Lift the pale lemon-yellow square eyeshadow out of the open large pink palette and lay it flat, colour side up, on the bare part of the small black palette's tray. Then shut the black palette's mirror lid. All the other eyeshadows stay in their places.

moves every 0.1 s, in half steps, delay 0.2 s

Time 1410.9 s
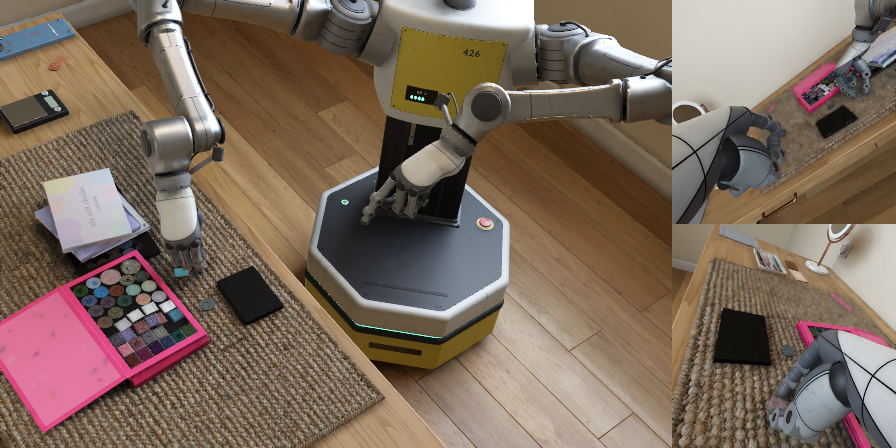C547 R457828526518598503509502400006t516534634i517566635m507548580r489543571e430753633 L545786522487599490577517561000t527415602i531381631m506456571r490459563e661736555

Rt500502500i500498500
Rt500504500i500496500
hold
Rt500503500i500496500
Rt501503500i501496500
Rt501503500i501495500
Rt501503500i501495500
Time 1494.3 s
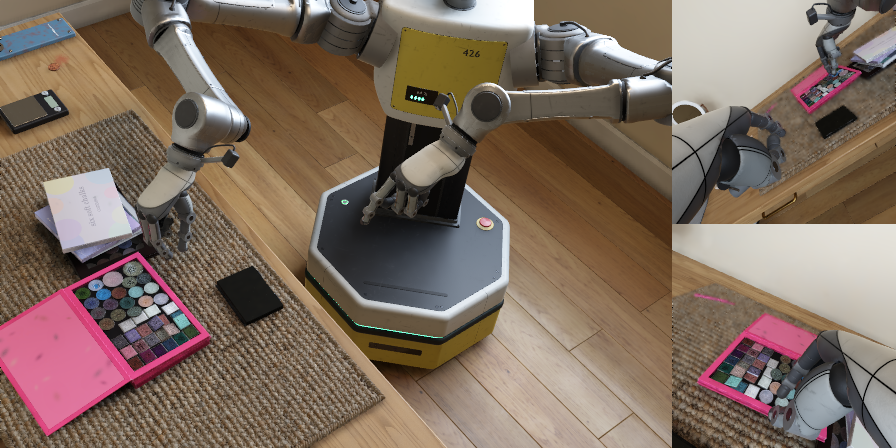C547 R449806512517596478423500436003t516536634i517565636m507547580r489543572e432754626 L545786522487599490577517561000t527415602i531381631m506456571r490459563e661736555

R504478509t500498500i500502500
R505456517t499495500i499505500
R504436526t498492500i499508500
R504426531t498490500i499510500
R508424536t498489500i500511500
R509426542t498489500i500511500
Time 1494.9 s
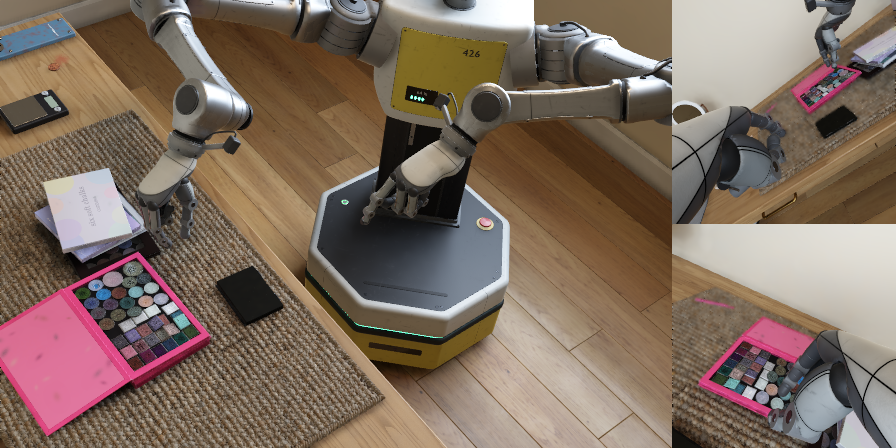C547 R450796516517596478423499437012t515530634i516571635m507547580r489543572e432751630 L546786522487599490577517561000t527415602i531381631m506456571r490459563e661736555

R510432550t498489500i500511500
R509438555t498489500i500511500
R508448551t498489500i500511500
R507460543t498489499i500511500
R507472532502500499500t498489499i500511500
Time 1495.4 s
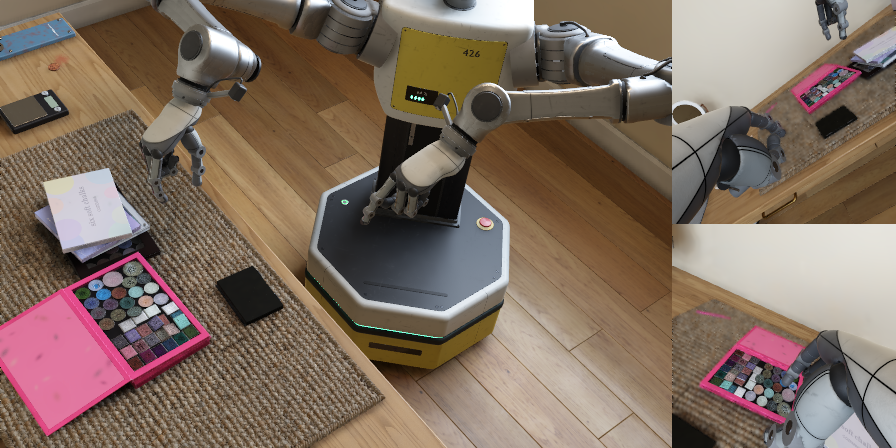C547 R451778528517596478423499437038t512513634i516589636m507547580r489543572e431747640 L546786522487599490577517561000t527415602i531381631m506456571r490459563e661736555

R507480523t498489500i500511500
R503488514t498489500i500511500
Rt498490499i500510499
Rt499493499i500507499
hold
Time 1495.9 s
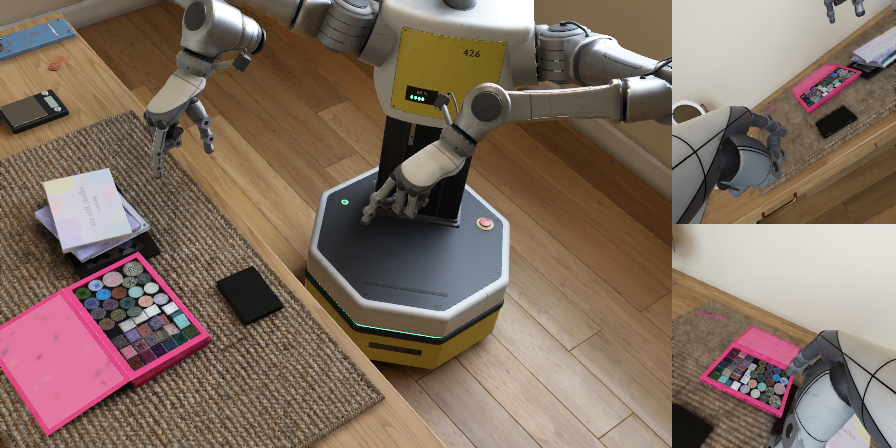C547 R452773534518596478423500437066t510495634i516608635m507547580r489543572e431746644 L546786522487599490577517561000t527415602i531381631m506456571r490459563e661736555

hold
hold
hold
hold
hold
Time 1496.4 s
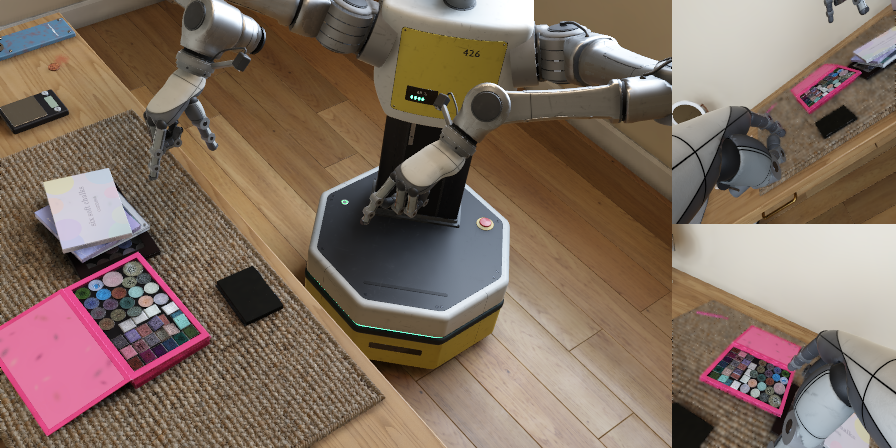C547 R452773534518596479423500436073t509490633i516612634m507547580r489543572e431746644 L545786522487599490577517561000t527415602i531381631m506456571r490459563e661736555

hold
hold
hold
hold
hold
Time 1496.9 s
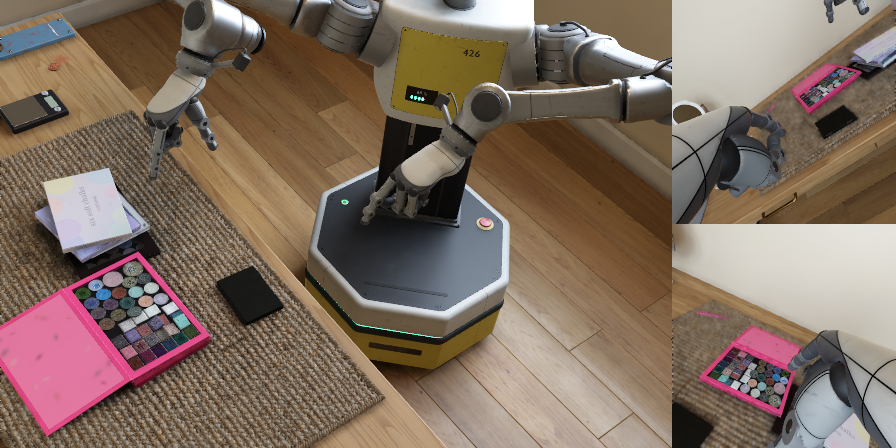C547 R452773534518596479423500436073t509490633i516612634m507547580r489543572e431746644 L545786522487599490577517561000t527415602i531381631m506456571r490459563e661736555

hold
hold
hold
hold
hold
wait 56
done
